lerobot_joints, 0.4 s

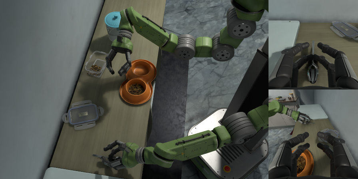R joints 45 12 57 58 111 -125 79, 591 -387 164, 69 58 -42, 64 -77 0, 22, tips 18 -19 147, 18 19 147, -18 19 146, -18 -19 146. L joints -16 53 7 35 53 -55 59, 808 -138 33, 57 -65 -50, -75 -66 0, 21, tips 18 19 147, 18 -19 146, -18 -6 142, -18 6 142. Torso joints 630. Camera 969 273 1128, -33 -46 -82, -81 59 0
{"right_j1.pos": 45.1, "right_j2.pos": 11.5, "right_j3.pos": 56.8, "right_j4.pos": 57.5, "right_j5.pos": 110.8, "right_j6.pos": -125.1, "right_j7.pos": 78.7, "right_grip.pos": 17, "right_thumb_x.pos": 18.4, "right_thumb_y.pos": -19.1, "right_thumb_z.pos": 146.5, "right_index_x.pos": 18.4, "right_index_y.pos": 18.8, "right_index_z.pos": 146.7, "right_middle_x.pos": -18.4, "right_middle_y.pos": 18.6, "right_middle_z.pos": 146.4, "right_ring_x.pos": -18.4, "right_ring_y.pos": -18.7, "right_ring_z.pos": 146.4, "left_j1.pos": -16.4, "left_j2.pos": 53.4, "left_j3.pos": 7.5, "left_j4.pos": 35.2, "left_j5.pos": 53.4, "left_j6.pos": -55.3, "left_j7.pos": 59.1, "left_grip.pos": 17, "left_thumb_x.pos": 18.4, "left_thumb_y.pos": 18.6, "left_thumb_z.pos": 146.6, "left_index_x.pos": 18.4, "left_index_y.pos": -18.7, "left_index_z.pos": 146.5, "left_middle_x.pos": -18.4, "left_middle_y.pos": -5.9, "left_middle_z.pos": 141.7, "left_ring_x.pos": -18.4, "left_ring_y.pos": 6.0, "left_ring_z.pos": 141.7, "t1.pos": 629.6}

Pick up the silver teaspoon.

{"right_j1.pos": 45.1, "right_j2.pos": 11.5, "right_j3.pos": 56.8, "right_j4.pos": 57.6, "right_j5.pos": 110.9, "right_j6.pos": -125.2, "right_j7.pos": 78.7, "right_grip.pos": 17, "right_thumb_x.pos": 18.4, "right_thumb_y.pos": -19.1, "right_thumb_z.pos": 147.0, "right_index_x.pos": 18.4, "right_index_y.pos": 19.2, "right_index_z.pos": 147.0, "right_middle_x.pos": -18.4, "right_middle_y.pos": 18.7, "right_middle_z.pos": 147.1, "right_ring_x.pos": -18.4, "right_ring_y.pos": -18.7, "right_ring_z.pos": 147.2, "left_j1.pos": -16.4, "left_j2.pos": 52.7, "left_j3.pos": 9.5, "left_j4.pos": 36.2, "left_j5.pos": 52.8, "left_j6.pos": -57.6, "left_j7.pos": 61.7, "left_grip.pos": 17, "left_thumb_x.pos": 18.4, "left_thumb_y.pos": 18.7, "left_thumb_z.pos": 146.6, "left_index_x.pos": 18.4, "left_index_y.pos": -19.0, "left_index_z.pos": 146.5, "left_middle_x.pos": -18.4, "left_middle_y.pos": 10.6, "left_middle_z.pos": 132.2, "left_ring_x.pos": -18.4, "left_ring_y.pos": -10.6, "left_ring_z.pos": 132.2, "t1.pos": 629.6}
